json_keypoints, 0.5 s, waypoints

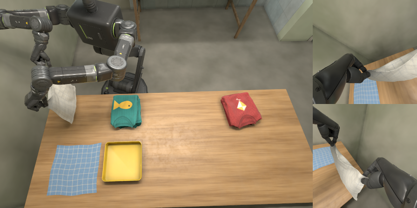R 411 -88 328, 21 31 -93, 83 -55 0, 0, tips 12 39 125, 17 51 126, 6 45 63, -10 43 56, -22 42 51. L 605 26 328, 6 5 -100, -62 78 0, 0, tips 20 -43 125, 17 -52 126, 6 -45 63, -10 -43 56, -22 -42 51. Base. Camera 736 663 1074, -39 -15 -91, -34 94 -1
{"right": {"points": [385.8, -124.5, 439.2, 402.6, -82.2, 327.7, 419.2, -93.3, 327.8], "thumb": [12.2, 39.3, 124.6], "index": [16.6, 51.1, 125.5], "middle": [6.4, 45.0, 63.0], "ring": [-10.1, 42.8, 56.1], "little": [-21.8, 41.7, 50.7]}, "left": {"points": [597.5, 20.6, 447.7, 598.3, 33.8, 328.0, 610.8, 18.1, 328.0], "thumb": [20.2, -42.6, 124.7], "index": [16.7, -52.1, 125.8], "middle": [6.1, -44.7, 62.7], "ring": [-10.2, -43.2, 55.8], "little": [-22.0, -42.2, 50.6]}, "base": [0.0, 0.0, 0.000]}

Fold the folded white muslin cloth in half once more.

{"right": {"points": [385.9, -123.7, 439.3, 402.7, -81.4, 327.8, 419.4, -92.5, 327.9], "thumb": [17.6, 61.7, 115.4], "index": [20.9, 30.0, 115.8], "middle": [6.5, 45.1, 63.0], "ring": [-10.6, 42.4, 55.7], "little": [-21.4, 41.7, 50.6]}, "left": {"points": [597.6, 21.5, 447.7, 598.6, 34.8, 328.0, 611.0, 19.1, 328.0], "thumb": [17.9, -64.1, 115.3], "index": [20.5, -30.0, 115.8], "middle": [6.1, -44.7, 63.1], "ring": [-10.2, -42.9, 55.8], "little": [-21.4, -41.3, 51.3]}, "base": [3.6, 46.0, -0.143]}
